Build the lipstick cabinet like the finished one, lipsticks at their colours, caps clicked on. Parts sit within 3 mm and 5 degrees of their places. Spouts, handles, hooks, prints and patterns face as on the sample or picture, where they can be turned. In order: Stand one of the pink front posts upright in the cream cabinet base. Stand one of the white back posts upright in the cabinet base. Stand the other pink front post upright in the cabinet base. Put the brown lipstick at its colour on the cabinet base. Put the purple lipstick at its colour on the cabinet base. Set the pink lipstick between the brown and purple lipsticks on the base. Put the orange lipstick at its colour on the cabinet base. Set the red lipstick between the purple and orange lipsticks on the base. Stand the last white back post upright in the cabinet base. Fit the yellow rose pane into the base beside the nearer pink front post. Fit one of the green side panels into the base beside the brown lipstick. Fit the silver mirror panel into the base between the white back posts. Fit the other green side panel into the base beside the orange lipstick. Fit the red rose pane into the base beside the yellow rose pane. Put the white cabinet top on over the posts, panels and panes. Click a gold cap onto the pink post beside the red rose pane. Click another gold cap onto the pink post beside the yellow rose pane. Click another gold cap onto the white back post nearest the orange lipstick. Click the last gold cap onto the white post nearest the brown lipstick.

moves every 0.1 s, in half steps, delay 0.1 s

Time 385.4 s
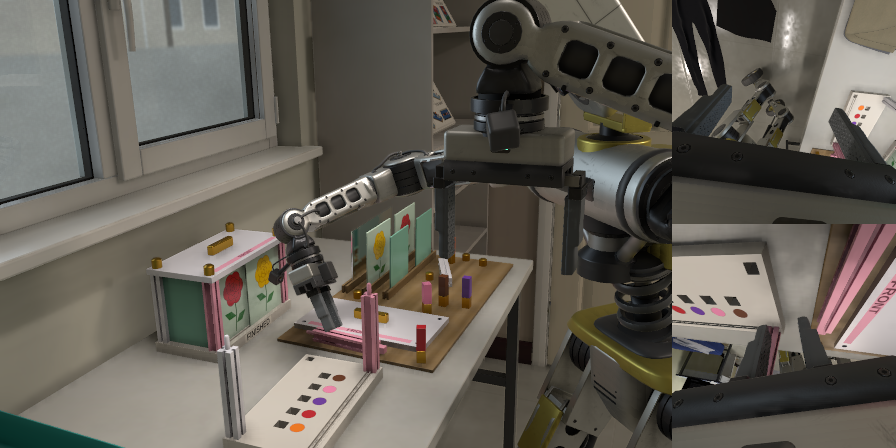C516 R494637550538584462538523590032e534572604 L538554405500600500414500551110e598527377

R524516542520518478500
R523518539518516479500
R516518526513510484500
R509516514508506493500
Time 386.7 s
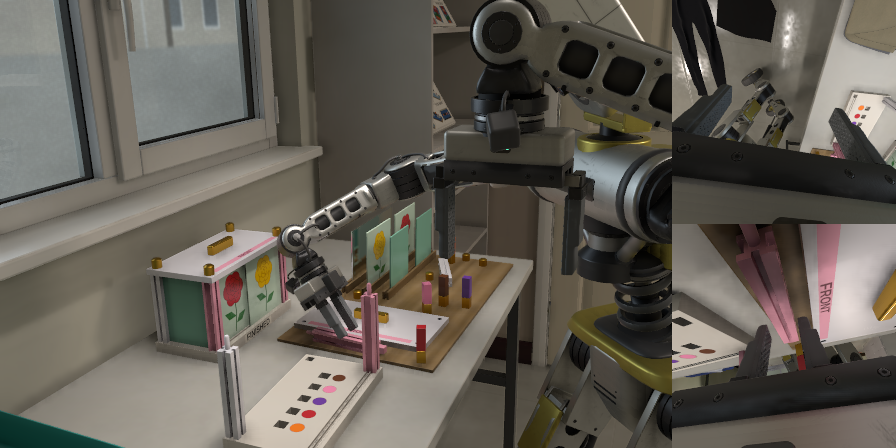C516 R499647560549582469553500585032e534575602 L538554405500600500414500551110e598527377

R500520500
R500510500
hold
hold
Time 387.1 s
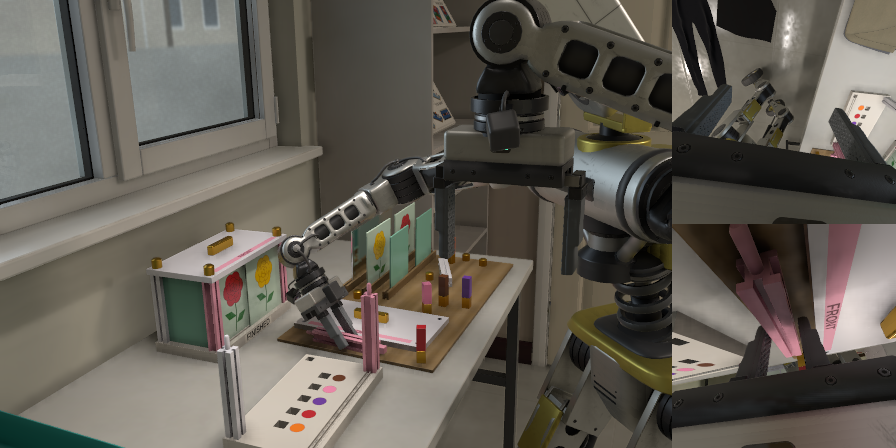C516 R500650559549582469553500585032e533576601 L538554405500600500414500551110e598527377

R500500500500500500468
hold
hold
hold
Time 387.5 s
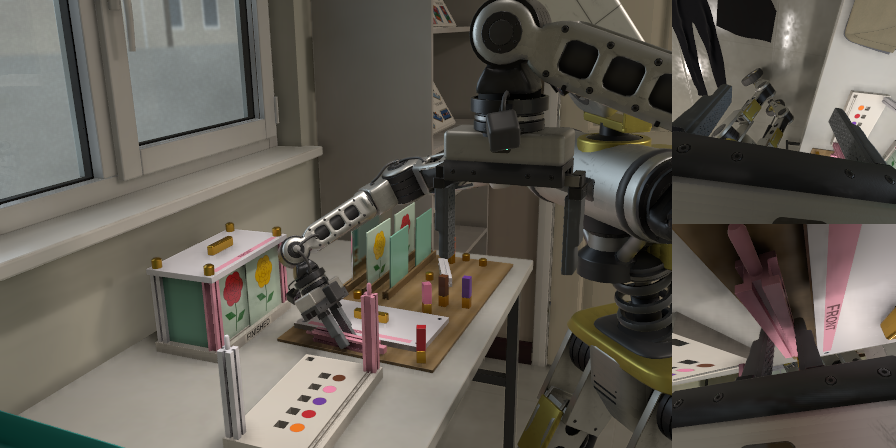C516 R500650559549582469553500585024e533576601 L538554405500600500414500551110e598527377

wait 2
R500486500
R500468500
R500440500
R500416500
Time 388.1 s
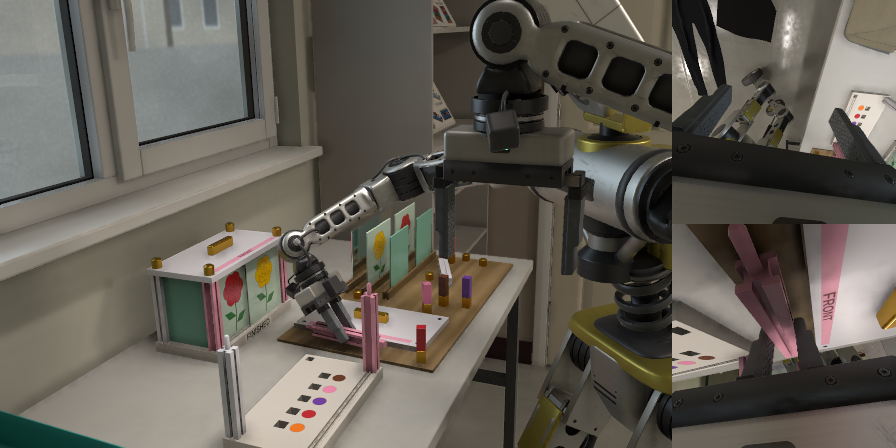C516 R500643559549582469553500585024e535573604 L538554405500600500414501551110e598527377

R500400500
R500392500
R498390494501500502500
R497392486502498506500
